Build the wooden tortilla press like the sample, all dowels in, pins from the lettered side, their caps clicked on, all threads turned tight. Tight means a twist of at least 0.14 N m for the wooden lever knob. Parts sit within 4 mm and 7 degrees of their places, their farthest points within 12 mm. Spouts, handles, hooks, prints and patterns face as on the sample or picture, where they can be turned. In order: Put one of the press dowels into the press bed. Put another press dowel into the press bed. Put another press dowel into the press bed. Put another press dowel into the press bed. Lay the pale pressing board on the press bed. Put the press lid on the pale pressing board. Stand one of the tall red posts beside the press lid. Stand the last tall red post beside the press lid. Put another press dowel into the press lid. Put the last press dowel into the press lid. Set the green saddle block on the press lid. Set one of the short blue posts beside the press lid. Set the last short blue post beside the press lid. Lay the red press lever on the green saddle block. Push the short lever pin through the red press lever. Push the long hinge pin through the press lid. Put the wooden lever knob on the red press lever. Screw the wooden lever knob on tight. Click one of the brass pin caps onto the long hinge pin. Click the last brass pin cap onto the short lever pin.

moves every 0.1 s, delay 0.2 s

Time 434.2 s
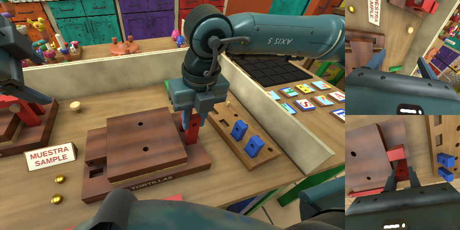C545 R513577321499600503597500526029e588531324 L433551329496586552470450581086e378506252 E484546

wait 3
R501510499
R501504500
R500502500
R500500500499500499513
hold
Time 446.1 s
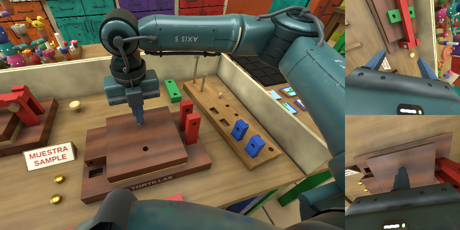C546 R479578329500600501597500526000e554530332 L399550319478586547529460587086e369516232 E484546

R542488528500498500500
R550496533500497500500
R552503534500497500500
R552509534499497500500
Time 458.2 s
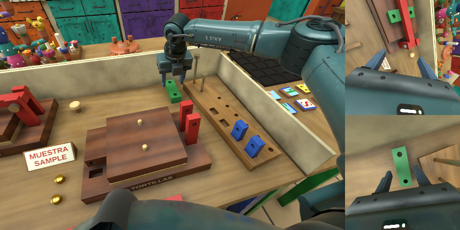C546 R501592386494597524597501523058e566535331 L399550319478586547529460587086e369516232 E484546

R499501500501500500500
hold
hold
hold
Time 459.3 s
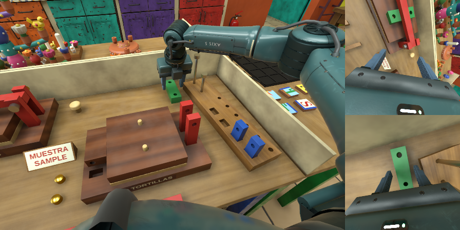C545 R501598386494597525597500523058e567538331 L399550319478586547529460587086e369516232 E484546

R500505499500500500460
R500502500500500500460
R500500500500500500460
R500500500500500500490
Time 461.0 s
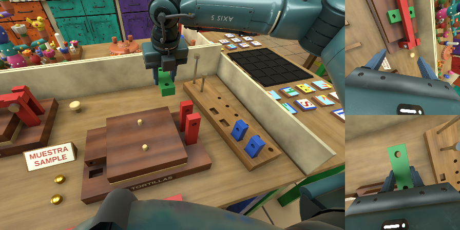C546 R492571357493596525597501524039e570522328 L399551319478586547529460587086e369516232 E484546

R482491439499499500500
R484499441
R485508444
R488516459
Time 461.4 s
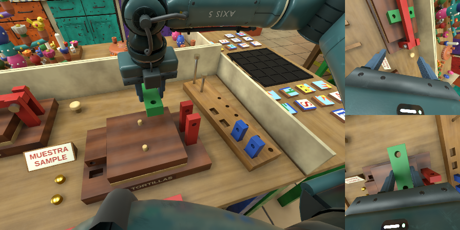C545 R485568331493596526597500525039e563517328 L399551319478586547529460587086e369516232 E484546

R493520476499499500500
R497517490
R499510497500500500500
R500504500
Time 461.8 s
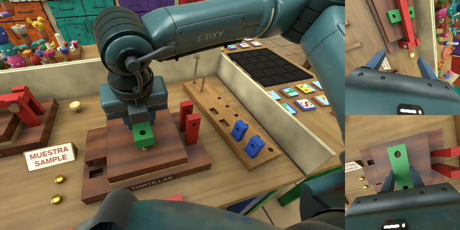C546 R481575318493597525597501526039e556519329 L399551319478586547529460587086e369516232 E484546

hold
R500500500
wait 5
R500501499
R500502499501500500500
R501506500
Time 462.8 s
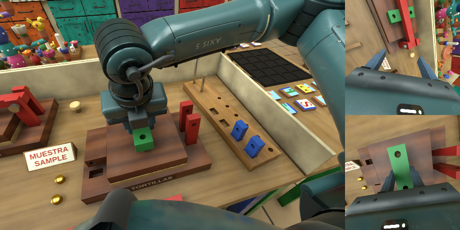C546 R481576318493597525597500526039e556519330 L399551319478586547529460587086e369516232 E484546

R501509500
R500509500
R500506500
R500506500
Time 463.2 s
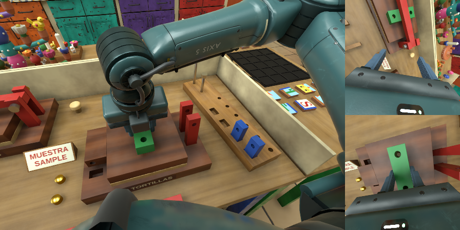C545 R481579318493596526597500526039e555521330 L399551319478586547529460587086e369516232 E484546

hold
hold
R501510500500499500500
R501516500e500504501
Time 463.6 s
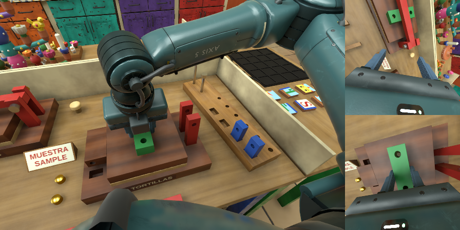C545 R481579318493596526597500526039e555521330 L399551319478586547529460587086e369516232 E484546

R501517500
R501514500
hold
hold
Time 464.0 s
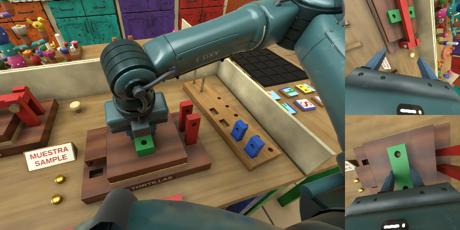C545 R481582319492596527596501526039e555521330 L399550319478586547529459587086e369516232 E484546

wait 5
R500509499499500499500
R500504499500500500500
R500502499
R500500499500500500513
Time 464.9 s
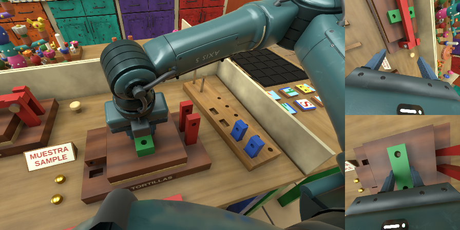C545 R481581319492596527596501526039e555521330 L399551319478586547529460587086e369516232 E484546

hold
hold
hold
R500499500
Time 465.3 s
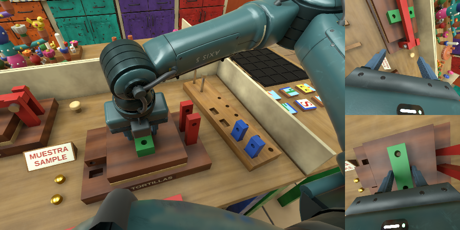C545 R481581318492596527596501526052e555521330 L399550319478586547529460587086e369516232 E484546

R500491500
R500481501
R499471501
R500465500
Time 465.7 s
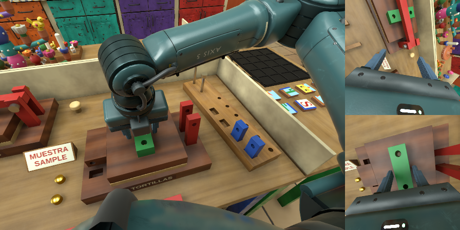C545 R481577318492596527596501526052e556519329 L399550319478586547529460587086e369516232 E484546

R500468500
R500474500
R500484500
R500492500
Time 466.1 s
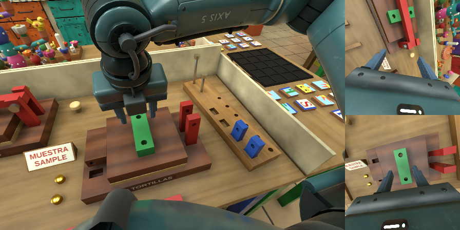C545 R481564318492596527596501527052e557513327 L399550319478586547529460587086e369516232 E484546

hold
hold
R500500500
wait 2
B498498500
B496494500
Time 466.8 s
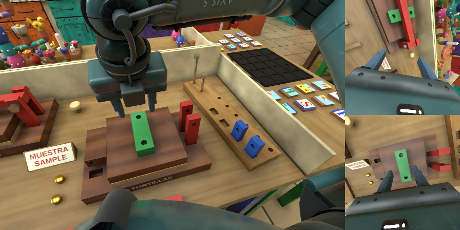C545 R481561318492596527596501527052e557512327 L399551319478586547529460587086e369516232 E484546

R500500500 B493489500
B490484500
B488479501
B486475501
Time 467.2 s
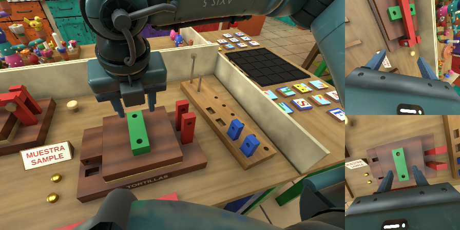C546 R481561318492596527596501527052e557512327 L399551319479586547529460587086e369516232 E484546

B484472501
B482470500
B480468500
B479465501
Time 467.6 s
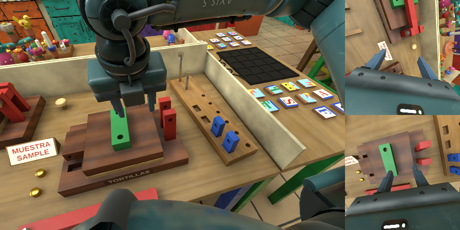C545 R481561318492596527596501527052e557512327 L399551319479586547529460587086e369516232 E484546

B479464501
B479464501
B479464501
B479464501
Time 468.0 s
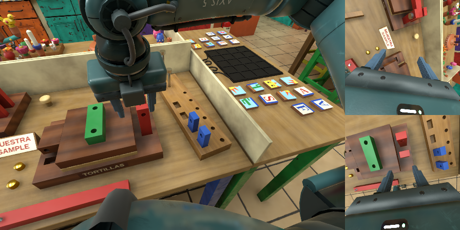C546 R481561318492596527596501527052e557512327 L399551319478586547529460587086e369516232 E484546

B479464500
B480467500
B481469501
B483472501
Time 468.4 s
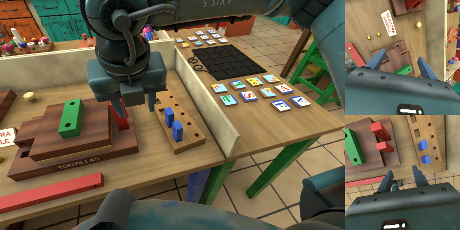C546 R481561318492596527596501527052e556512327 L399550319478586547529460587086e369516232 E484546

B486475500
B488479500
B490483500
B492488501
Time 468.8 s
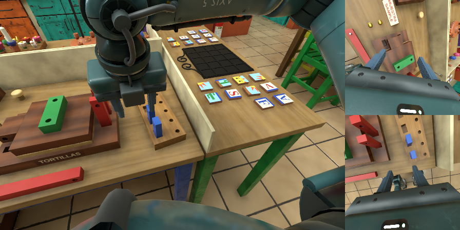C546 R481561318492596527596501527052e556512327 L399550319478586547529460587086e369516232 E484546

B495493500
B498497500
hold
hold
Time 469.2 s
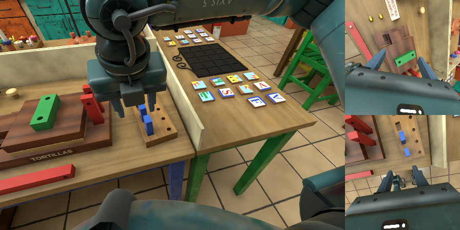C545 R481561318492596527596501527052e557512327 L399550319478586547529460587086e369516232 E484546

E507499
E529494
E561487
E592480
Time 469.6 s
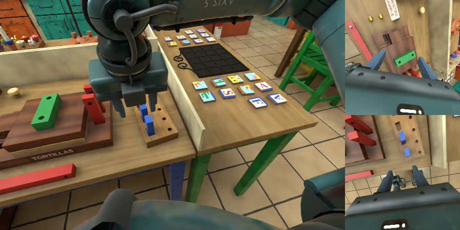C545 R484561319493596527597501523052e560512325 L402551322480586548532460586086e369516236 E486545

E608477
E605477
E582482
E549489
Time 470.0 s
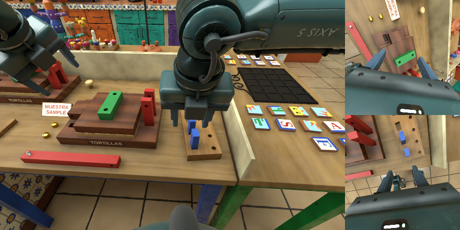C540 R520563316505596528598501481052e591513291 L446552354501586552564460565086e381518289 E510540

hold
hold
hold
hold
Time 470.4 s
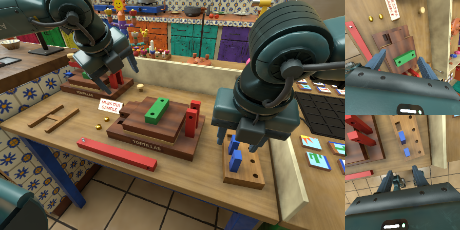C538 R533564311509596527594501465052e600514274 L467553360510586551574460554086e392519307 E520538

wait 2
R514498502502508501500 L513504496498498499462
R531495504504516503500 L529509492495495498500
R548493505506525505500 L545513488491492497500
R559491506509532506500 L555517485488489496500e548477527
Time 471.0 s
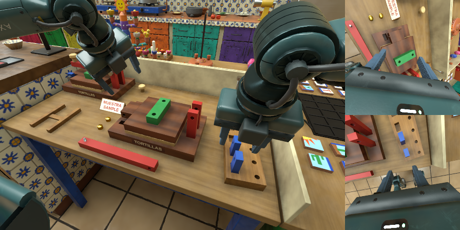C538 R538563312510595528590503457052e605514270 L471554359510587549573460556076e397516311 E520538

R564489505510535507500 L559519483487488496500e555479527
R565489502511536508500 L561519482487487497500e560486526
R563489498511536509500 L561519483488487498500e562492522
R563489494512536509500 L561519483488487498500e563498518
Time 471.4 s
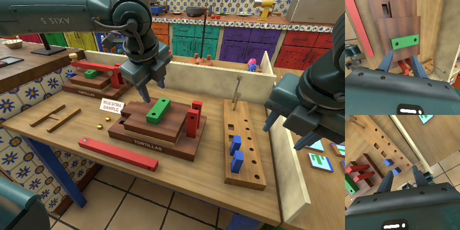C538 R563559314516592535559519422052e619517252 L495562352507594534560469574048e420507322 E520538

R562489490513535510500 L561518482488487498500e563503513
R560489488513533510500 L561519482488487499500e564508509
R550490488511528509500 L561519482488487500500e564512504
R538492490509522507500 L558518483488487500500
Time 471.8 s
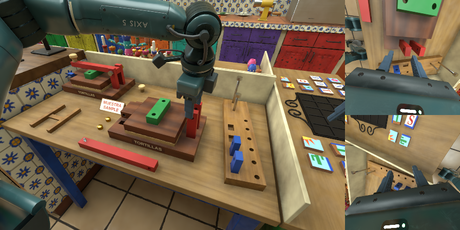C538 R591554310523588542507541409052e629524231 L522570344503599517542483589048e449508328 E520538

R524495493506514504500 L547519487491490500500
R512498496503507502500 L533520491494493500500
R504499499 L517515496497496500500
L505509499
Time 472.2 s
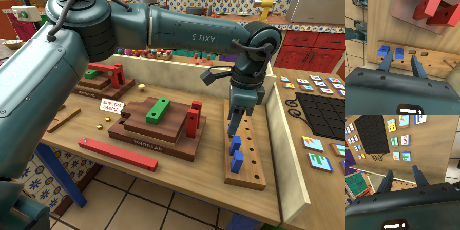C538 R606551306527585545477551417052e630527221 L545579337500600502526498597048e472516327 E520538

L500505501
hold
hold
hold
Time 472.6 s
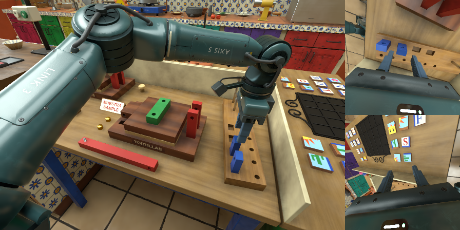C538 R607551306527585545476551418052e631527221 L548582336500600500524500597048e473517327 E520538

hold
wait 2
L501507498
L502514496500500499500
L501516497
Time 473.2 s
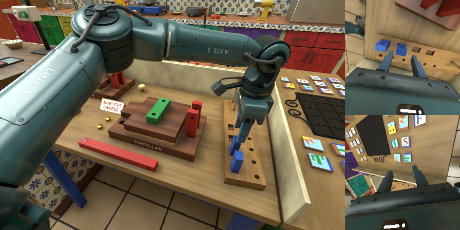C538 R607551306527585545476551418052e631527221 L548583336500600500524500597048e473518327 E520538

L500515499
L500511500
L500506500501501500460
L500503500501500500460
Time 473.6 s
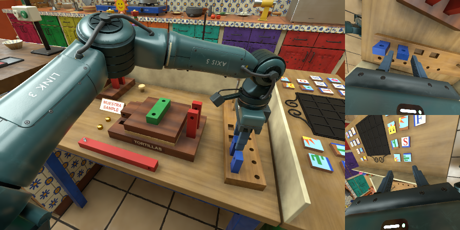C538 R606551306527585545476551418052e631527221 L548590335501600500524500597048e473521328 E520538

L500501500500500500460
L500500500500500500464
hold
hold
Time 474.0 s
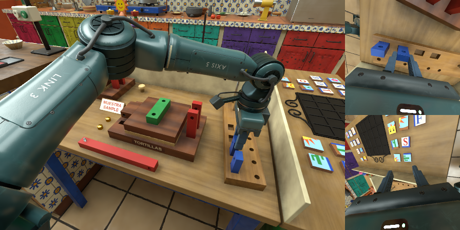C538 R606551306527585545476551418052e631527221 L548590335501600501524499597029e474521328 E520538

L500498500
L500489500
L499478501
L494466504500497500500
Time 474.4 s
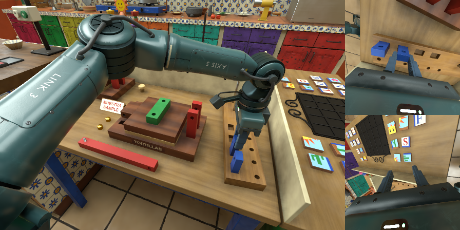C538 R606551306527585545476551418052e631527221 L548588335501600501524499597029e473520328 E520538

L488457507499494500500
R500500500 L483449512499492500500
L479447514500490500500e483474493
L477455515500488501500
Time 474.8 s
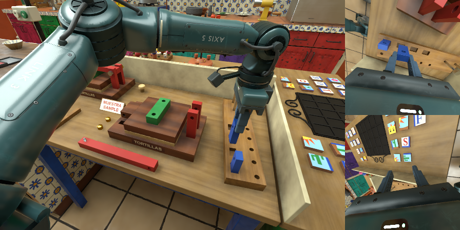C538 R607551306527585545476551418052e631527221 L543570338501600500516499599029e468512327 E520538

L474465517500487501500
L465476524499483500500
L456485531500478500500
L450494535500475500500
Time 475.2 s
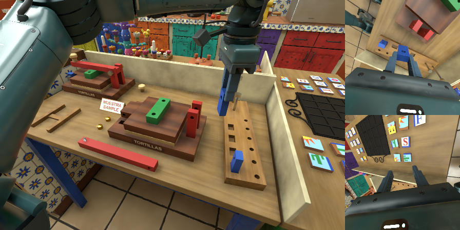C538 R607551306527585545476551418052e630527221 L531554347501600500495500600029e458505325 E520538

L449500534500475500500
L450506534500475501500e467502500
L451510534500475501500
L451512535500475500500
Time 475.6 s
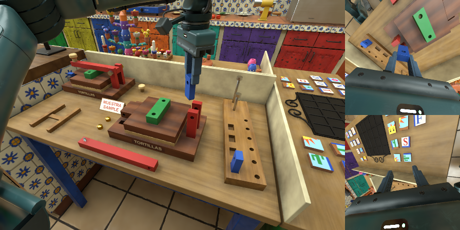C538 R607551306527585545476551418052e631527221 L509553363501600500457500591029e443505327 E520538

L450513535500475500500
L450513535500475501500
L451514534500475501500
L453518532500477500500
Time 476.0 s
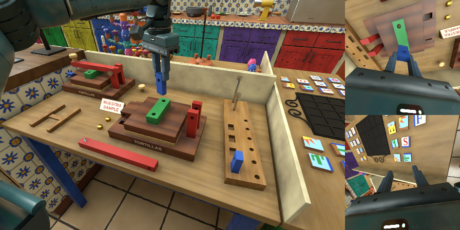C538 R607551306527585545476551418052e631527221 L487559378500600500426500568029e432510327 E520538

L457523530500479500500e490512502
L466530524500483500500
L478534516501488501500
L488535508501494501500
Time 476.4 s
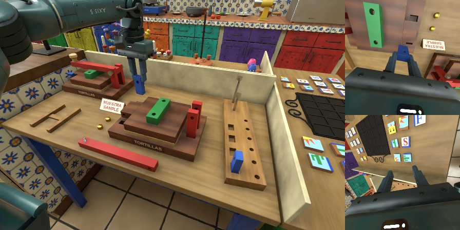C538 R607551306527585545476551418052e631527221 L469569391500600500409500541029e427516329 E520538

L497531501
L500522498
L500511499
L500504499
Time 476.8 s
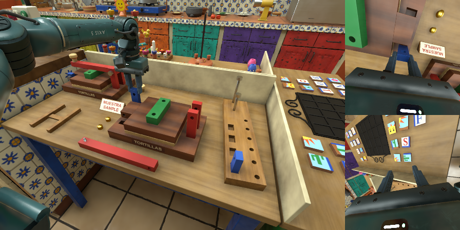C538 R607551306527585545476551418052e631527221 L466582393500600501407499536029e425521330 E520538

hold
hold
hold
hold
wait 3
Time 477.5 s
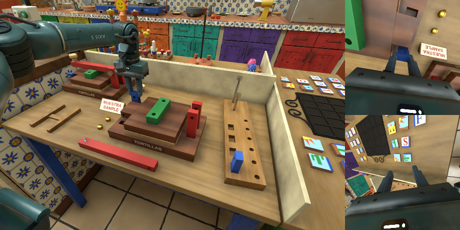C538 R607551306527585545476551418052e631527221 L466583393500600501407499536029e425522330 E520538

L499501499
L498502498501500499500
L497502498
L498503498
L499506499
L500509499
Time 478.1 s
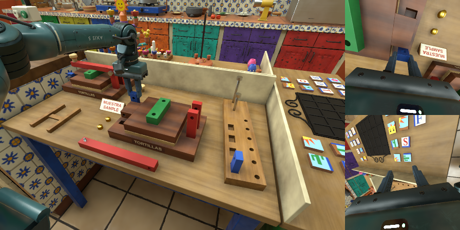C538 R607551306527585545476551418052e631527221 L465584392501600502407500536029e422522329 E520538

L500509500
L500507501
L500507501
hold
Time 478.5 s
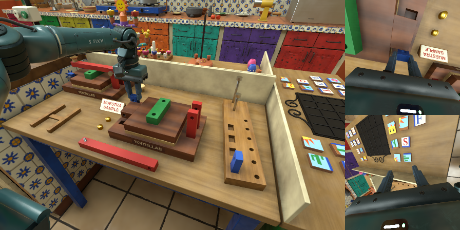C538 R607551306527585545476552418052e631528221 L465586392500600501407500536029e422523330 E520538

hold
L500513501
L500518500
L500524500
L499526500
L499523500
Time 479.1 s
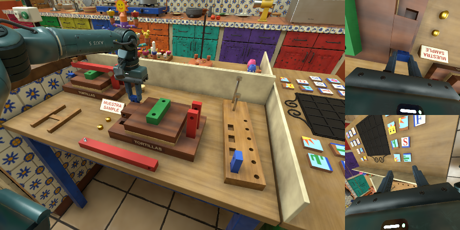C538 R607551306527585545476552418052e631528222 L465588392500600502407500536029e422524330 E520538

L500520501
hold
hold
L499517500
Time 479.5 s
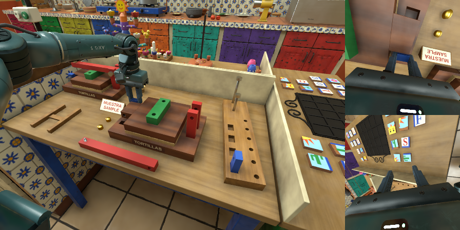C538 R607551306527585545476552418052e630528222 L465591392500600502407500536029e422525331 E520538

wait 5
L499511500
L500505501
L500502501
L500500501500500500513
hold
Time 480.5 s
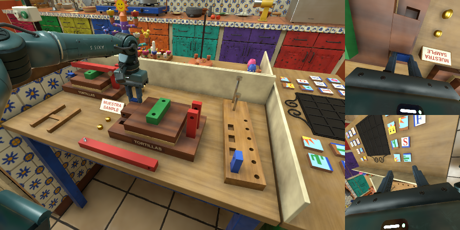C538 R607551306527585545476551418052e631527221 L465590392500600502407500536029e422524330 E520538

hold
hold
L500498500
L500488499
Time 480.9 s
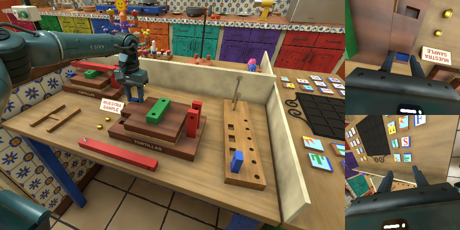C538 R607551306527585545476551418052e631527221 L465590392500600502407500536042e422524330 E520538

L501477498500501500506e502487498
L506470494500503500500
L514468489500507500500
L528474477500514500500
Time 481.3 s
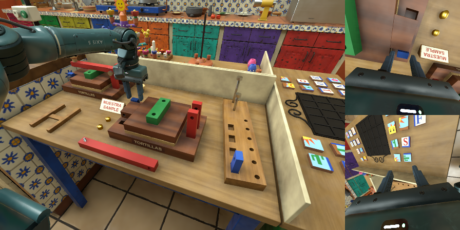C538 R607551306527585545476551418052e631527221 L465584391500600502407500537048e422520328 E520538

L540481466500521501500
L545487460499524501500
L548489459499525500500
L549489459500525500500e518487500
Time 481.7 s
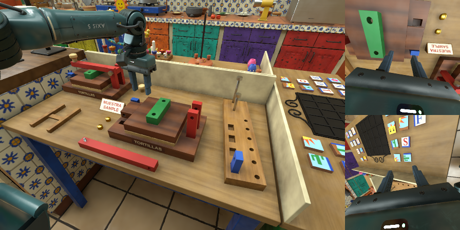C538 R607551306527585545476551418052e631527221 L479573379500600502419499559048e424514327 E520538

L548489458500525500500e522486500
L548489458499525500500
L549490458499526500500
L549494457499526500500
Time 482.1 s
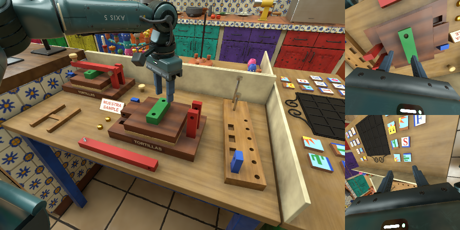C538 R607551306527585545476551418052e630527221 L497569363500600502443499582048e430510327 E520538

L549497457499525500500
L548502458500525500500e539496500
L548509459500525500500e541499498
L544521463499522500500e540507500
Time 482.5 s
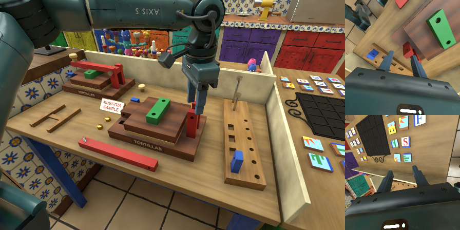C538 R607551306527585545476551418052e631527221 L521566341500600501484499599048e450507327 E520538

L538532468499519499500e537514501
L529534476500515499500
L520530483500511500500
L510520491
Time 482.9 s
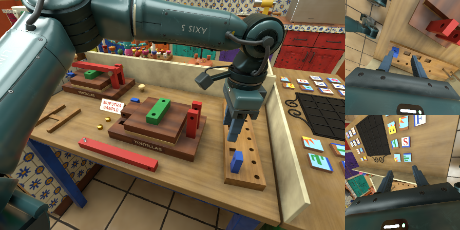C538 R607551306527585545476551418052e630527221 L539576325500600500517500599048e466511327 E520538

L503511497500501499500
L500504500
hold
L500500501500500500500
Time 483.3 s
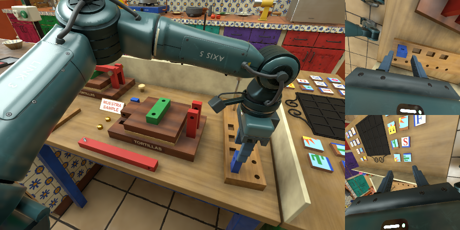C538 R607551306527585545476551418052e630527221 L543583322500600500524500597048e469514327 E520538

hold
hold
hold
hold
